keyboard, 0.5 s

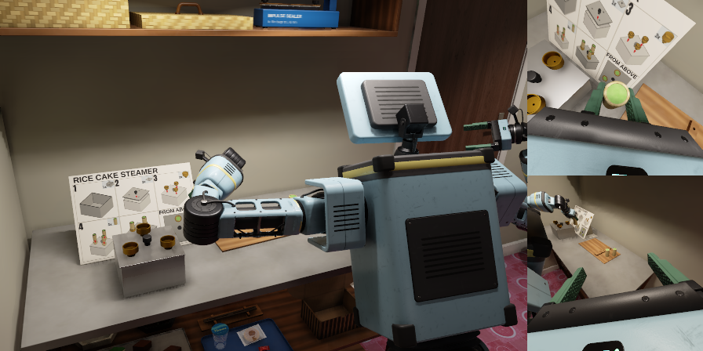R 709 406 1383, -90 25 35, 26 -34 90, 110. L -204 612 1313, -58 71 41, 58 1 81, 36. Base. Camera 1642, 1 38 92, 100 -4 0

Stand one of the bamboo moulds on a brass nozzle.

L> a67 f3 s106 q19 x35
